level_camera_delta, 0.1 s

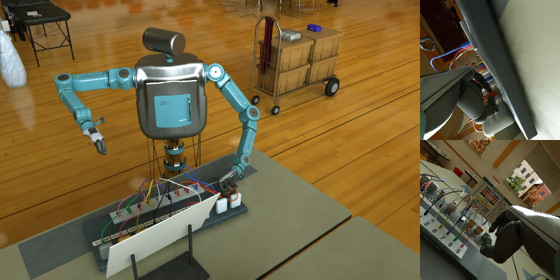R -487 951 1383, 22 93 -31, 52 -38 -76, 6, tips 18 32 106, 18 62 108, 6 44 74. L 94 1189 1376, 15 34 -93, 99 1 16, 1, tips 17 -35 106, 20 -56 108, 7 -45 62. Base. Camera 1244, 0 53 85, 100 0 0

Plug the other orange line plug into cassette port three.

R501500500500500500501t500500500i500500500m500500500 L502506504505500500499t503486493i502514490m500500500 B500500500
